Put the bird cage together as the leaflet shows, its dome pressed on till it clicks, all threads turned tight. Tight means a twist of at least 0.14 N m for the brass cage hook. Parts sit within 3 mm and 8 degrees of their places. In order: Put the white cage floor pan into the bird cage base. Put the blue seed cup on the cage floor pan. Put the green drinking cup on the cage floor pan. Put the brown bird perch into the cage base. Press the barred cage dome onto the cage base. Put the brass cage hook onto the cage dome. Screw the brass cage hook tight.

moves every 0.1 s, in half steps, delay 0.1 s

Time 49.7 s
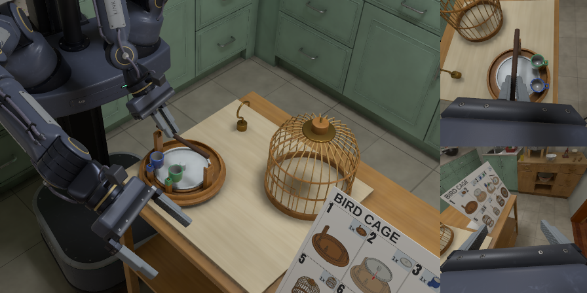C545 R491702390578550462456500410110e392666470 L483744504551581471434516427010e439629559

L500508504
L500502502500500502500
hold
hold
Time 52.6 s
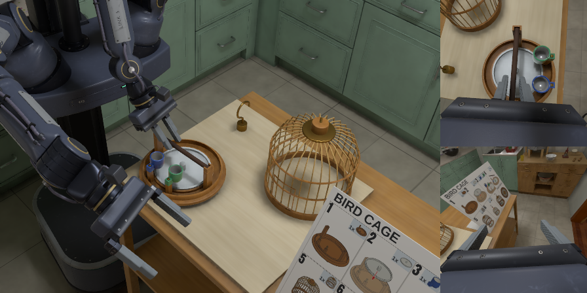C545 R491702390578550462456500410110e392666470 L483752504548584476434516426022e441633553

L518426509500496504500
L550428504500496506506
L576434495500496506500
L586444492500494506515
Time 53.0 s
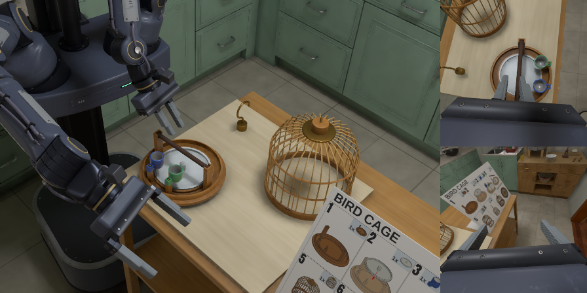C545 R491702390578550462456500410110e392666470 L487739505546586476435514425022e454624563

L597450490500492508500
L601456491500492510510
L603462489500492510500
L601466489500492508509
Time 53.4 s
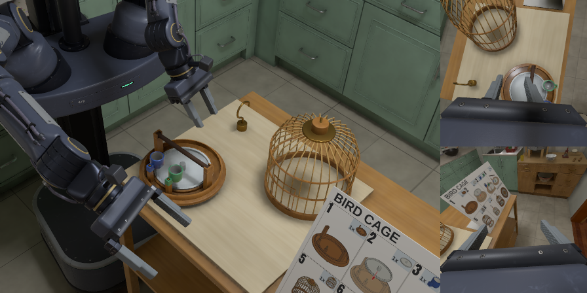C545 R491702390578550462456500410110e392666470 L507728503542588479438510422047e472621570

L601466487500492508500
L601468487500492508504
L603470487498492510500
L605470487498492510500
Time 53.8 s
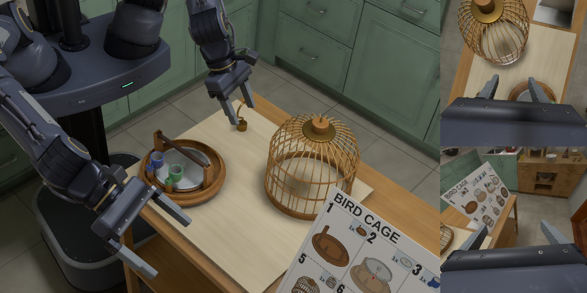C545 R491702390578550462456500410110e392666470 L529721500537591481443507418060e486623572

L603470487498492508500
L603472487500492506500
L597476488500494506500
L585482488498496504500
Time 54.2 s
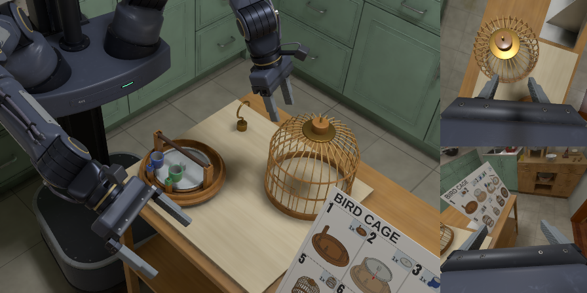C545 R491702390578550462456500410110e392666470 L551715496532593483448502415060e497629570

L566488491498498502500
L546496494498498502500
L526498497
L512498499
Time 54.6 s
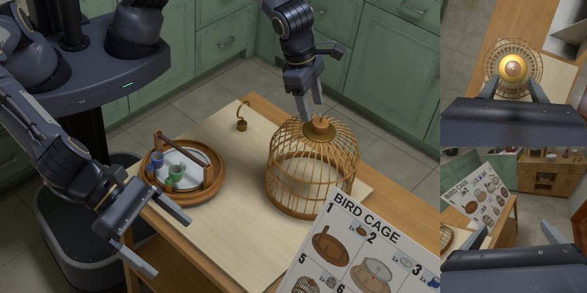C545 R491702390578550462456500410110e392666470 L566713494530594483449500414060e505636566

hold
hold
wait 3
L498498500
hold
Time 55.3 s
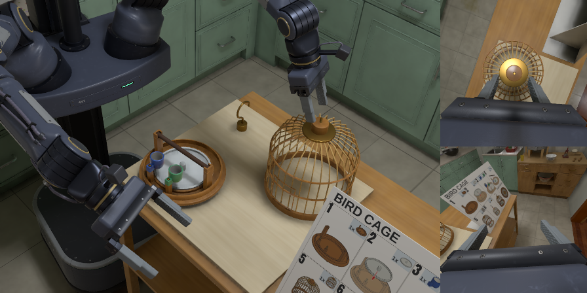C545 R491702390578550462456500410110e392666470 L568713494530594483450500414060e506637566

hold
hold
L502512500
L506526498
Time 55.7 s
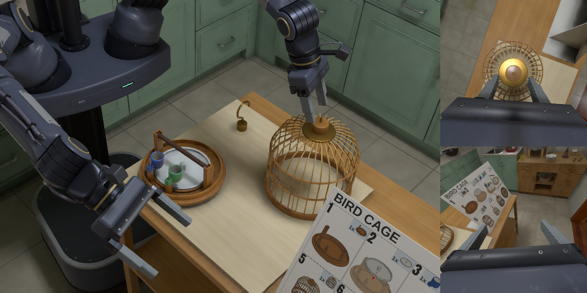C545 R491702390578550462456500410110e392666470 L568713493530594482449500414060e506637566

L510532496
L510532496
L508530496500500500500
L506528498
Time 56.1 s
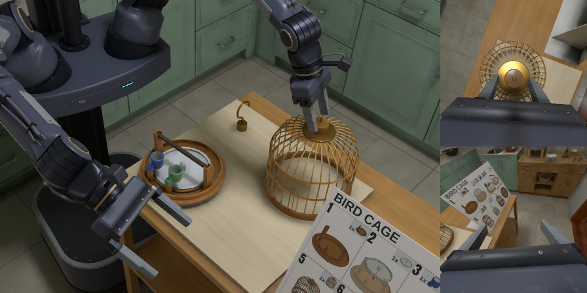C545 R491702390578550462456500410110e392666470 L570720492530594483450500414060e507640563

L504516500
hold
L498498500500500500500
L498498502500500500460
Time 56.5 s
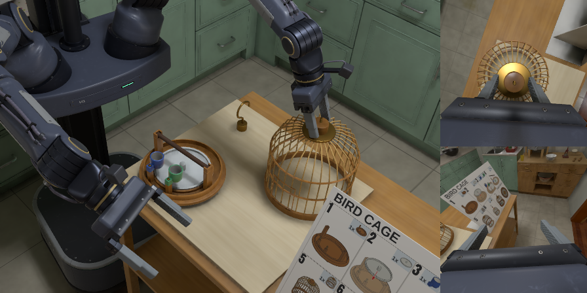C545 R491702390578550462456500410110e392666470 L571723492530594483450500414060e509643562

L498500502500500500460
L500498502500500500460
hold
L498498502
hold
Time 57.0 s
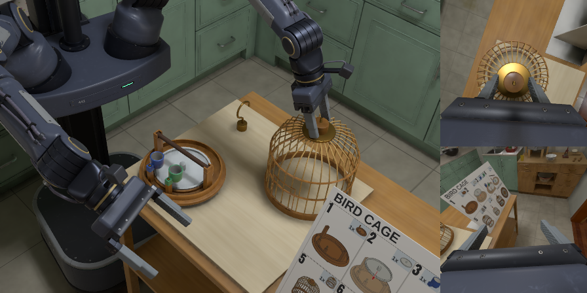C545 R491702390578550462456500410110e392666470 L571723492529594483450500414060e509643562

hold
L500498502500500500460
L500498502500500500461
hold
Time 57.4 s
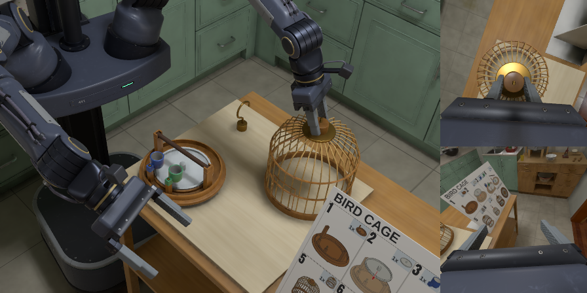C545 R491702390578550462456500410110e392666470 L571723492529594483450500414039e509643562

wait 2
L496468502
L492438504
L474414503
L454408506
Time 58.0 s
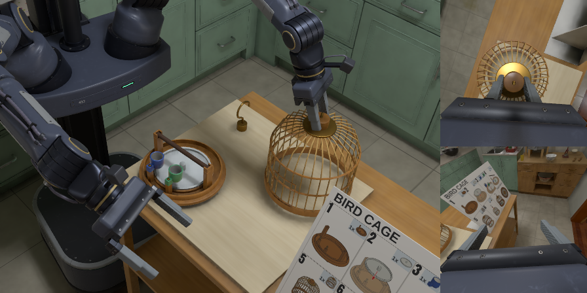C545 R491702390578550462456500410110e392666470 L570717492529594483450500414039e508641563

L432416509500498500500
L419430510500496500500
L407440510
L403450512500498500500
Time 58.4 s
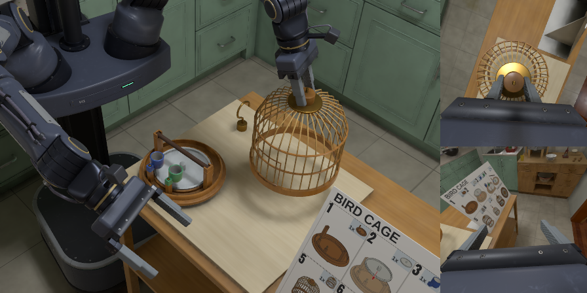C545 R491702390578550462456500410110e392666470 L557700493530594484451500413039e499631569

L401460512500498500500
L395464511
L393468513500498500500
L393470513498496500500
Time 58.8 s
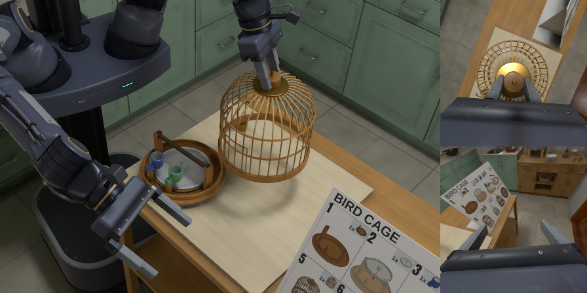C545 R491702390578550462456500410110e392666470 L537692495530594484452501412039e489623576

L393474513
L393476513500498502500
L395482511
L393488511500498500500
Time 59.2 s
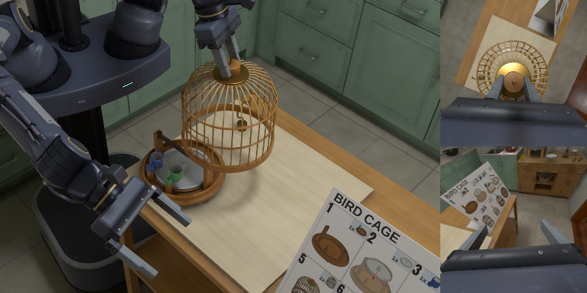C545 R491702390578550462456500410110e392666470 L514686498531594484454500411039e482618583

L401498512
L415508512
L440520509
L466526504
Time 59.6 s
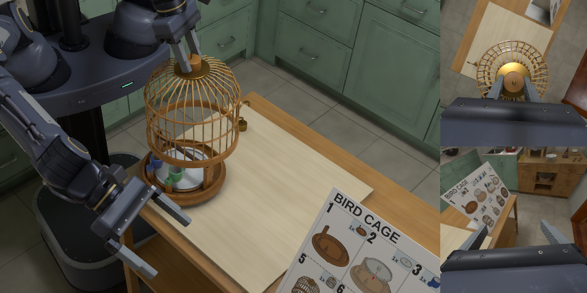C545 R491702390578550462456500410110e392666470 L494686500531594485455500411039e476616586

L484522503
L492510504
L498500504
L500498504500498500500
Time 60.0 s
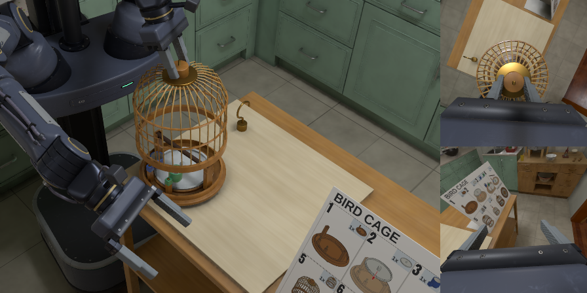C545 R491702390578550462456500410110e392666470 L489691500531594485455500411039e475616585

hold
hold
L500496502
hold
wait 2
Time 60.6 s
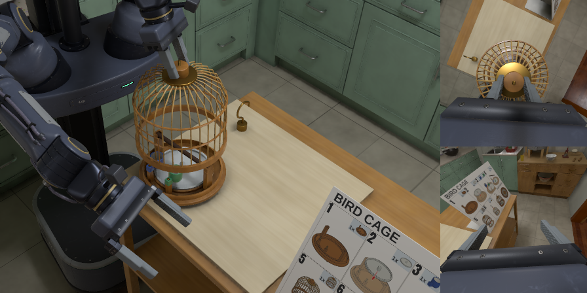C545 R491702390578550462456500410110e392666470 L489691500531594485456500410039e475616585

hold
L502520502
L502544502
L502562502
L500566502500502500500e507508472
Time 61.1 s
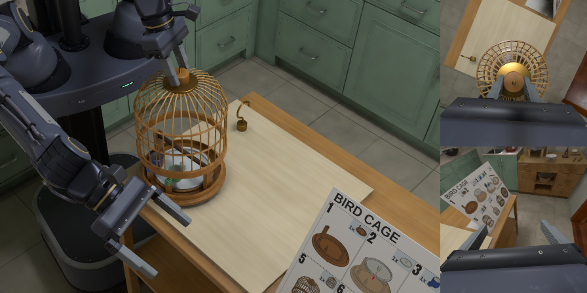C545 R491702390578550462456500410110e392666470 L489697500531594485456500410039e475616584

L500568502e507510470
L502562504
L500544504
L500528504
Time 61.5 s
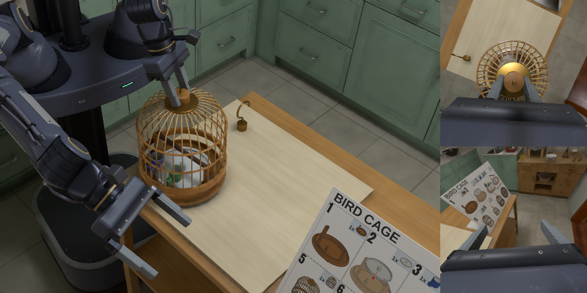C545 R491702390578550462456500410110e392666470 L489712500531594484455500411039e476618578

L500518502
L500516504
hold
hold
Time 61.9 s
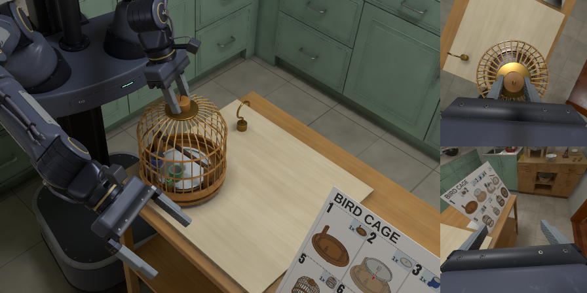C545 R491702390578550462456500410110e392666470 L489716500531594485455500411039e475619576

L500496502
hold
L500498502
L500504502
L500510502
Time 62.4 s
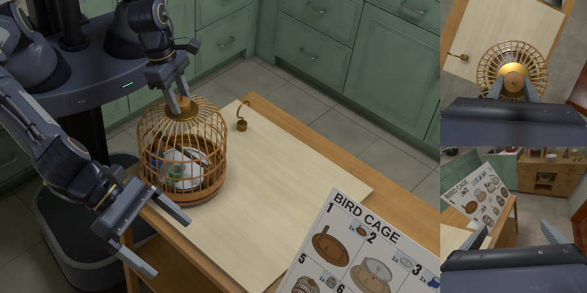C545 R491702390578550462456500410110e392666470 L489716500531594485455500411039e475619575

L500512504
L498510504
L500512504
L500516504
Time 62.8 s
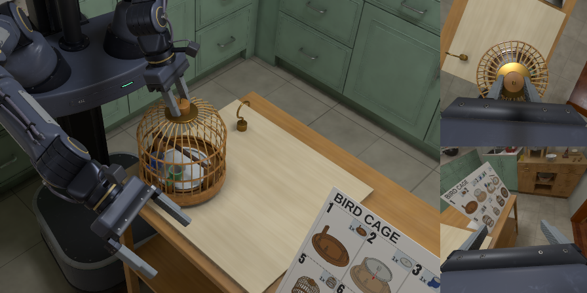C545 R491702390578550462456500410110e392666470 L489718500531594484455500411039e475619574

L500520504
L500524504
hold
hold
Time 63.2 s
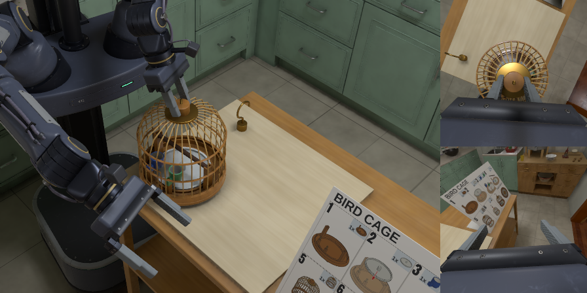C545 R491702390578550462456500410110e392666470 L489718500532593484455500411039e475619574

L500512504
L500504504
L500496504
L500490504
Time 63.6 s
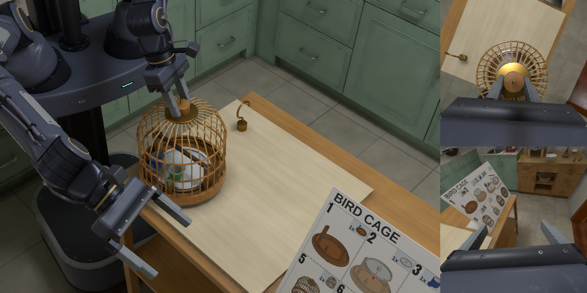C545 R491702390578550462456500410110e392666470 L489718500531594484455500411039e475620574

L500488504
L500486502
hold
L498490502
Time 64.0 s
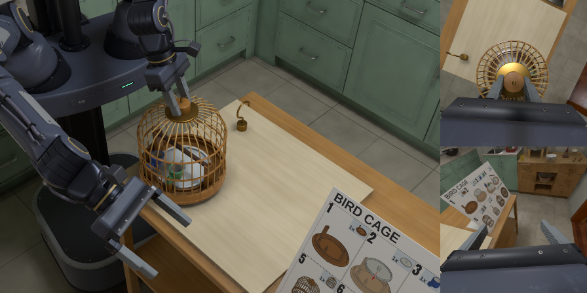C545 R491702390578550462456500410110e392666470 L490717500531594485455500411039e475619575

hold
hold
hold
L500498502
L500502502
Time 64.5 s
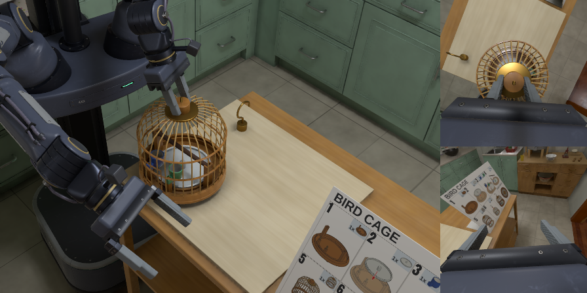C545 R491702390578550462456500410110e392666470 L489717500531594485455500411039e475619575

L500504504
L500502504500500500521
hold
L500498502
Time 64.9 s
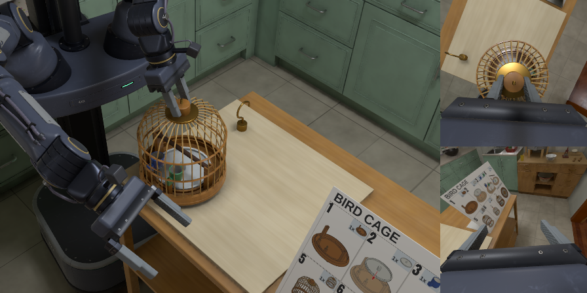C545 R491702390578550462456500410110e392666470 L489718500531594484455500411039e475619574

hold
hold
hold
L498500504
hold
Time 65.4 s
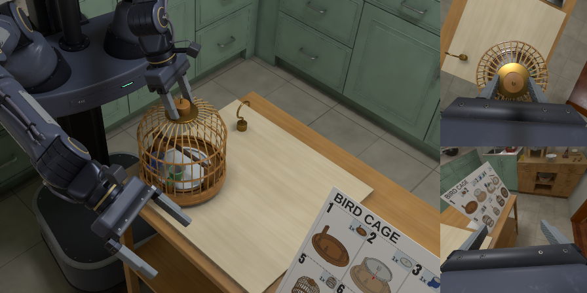C545 R491702390578550462456500410110e392666470 L490718499531594485455500411060e475620574

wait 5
L500500504
hold
hold
hold
L492468508500504502500
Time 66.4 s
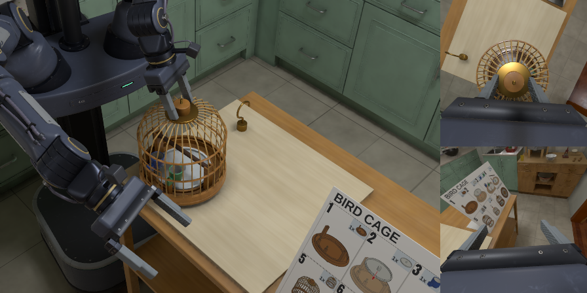C545 R491702390578550462456500410110e392666470 L489718500531594485455500411060e475620574

L487436513500508502500
L497426526502518502500
L516436539504530504495
L541462558506544508500
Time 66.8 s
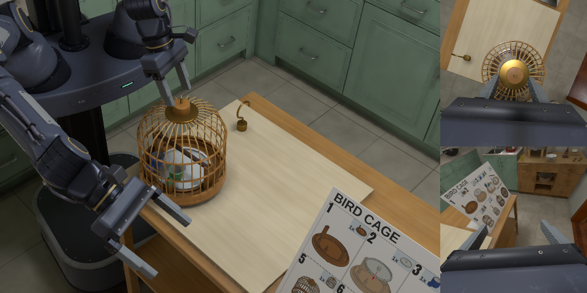C545 R491702390578550462456500410110e392666470 L488708502529594483449500414060e477617582

L561484575508556508486
L570508581510566508500
L572524579512574509490
L571534577514578507500
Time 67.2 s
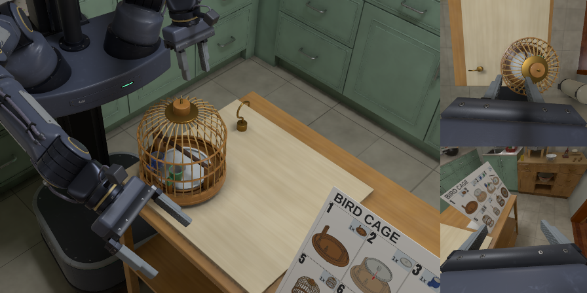C545 R491702390578550462456500410110e392666470 L499704516515597480420500440046e485616600

L571542577514582505492
L571552577516584501500
L571566577516586499500
L563580569516582497500
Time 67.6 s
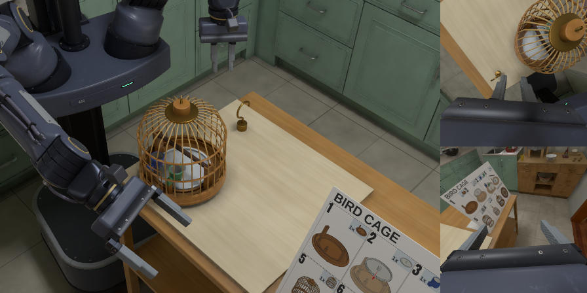C545 R491702390578550462456500410110e392666470 L515713532501599485400500495028e490618606

L557594561516580495500
L540594544512568495500
L525588529508552494500
L513574519506538494500
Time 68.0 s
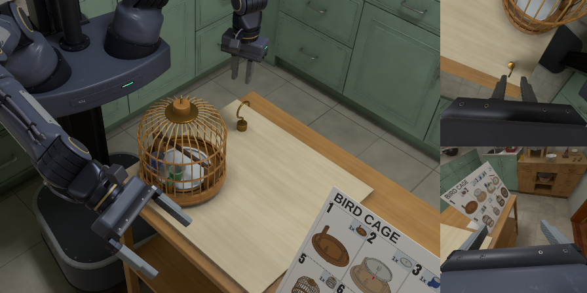C545 R491702390578550462456500410110e392666470 L527732544498600496413500548028e498622598

L506554510504524496500
L502534504502512498500
L500516502500506498500
L500506502
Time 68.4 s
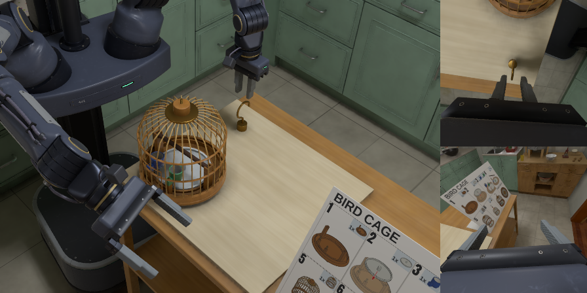C545 R491702390578550462456500410110e392666470 L529745547499600500424499565028e504626592

hold
hold
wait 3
L498498500
hold
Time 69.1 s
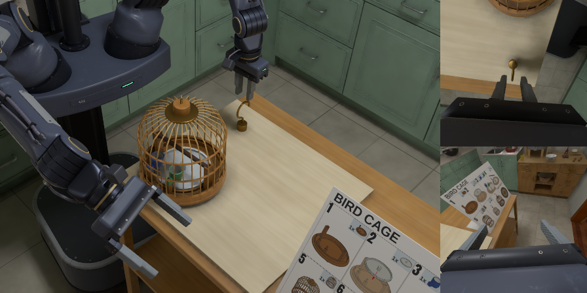C545 R491702390578550462456500410110e392666470 L529746547500600500425500566028e505627591

L498498500
hold
hold
L500516500
L500532500
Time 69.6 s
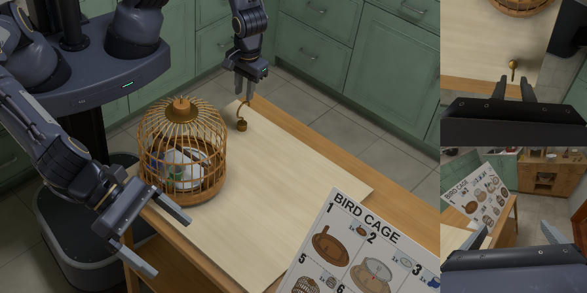C545 R491702390578550462456500410110e392666470 L529746547500600500425500566028e505627591

L500540500
L500534502
L500520502
hold
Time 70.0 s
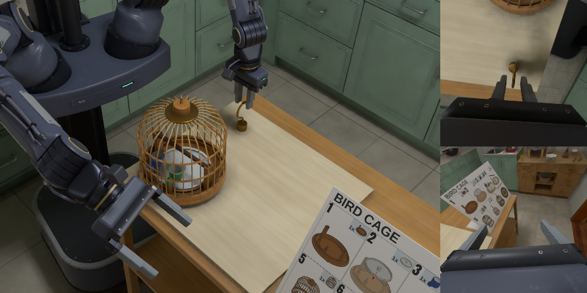C545 R491702390578550462456500410110e392666470 L529754546500600500425500566028e508630586

hold
L498498502500500500472
hold
hold
hold
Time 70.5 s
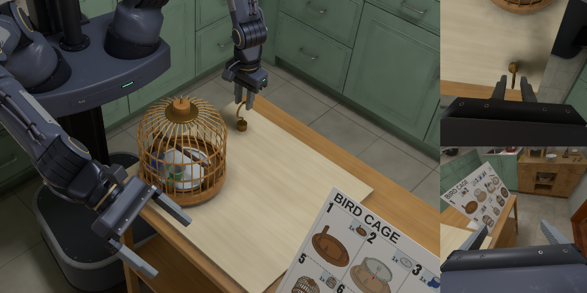C545 R491702390578550462456500410110e392666470 L529754546500600500425500566021e509630586

hold
hold
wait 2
L498464500500494500500
L496426498500488500500
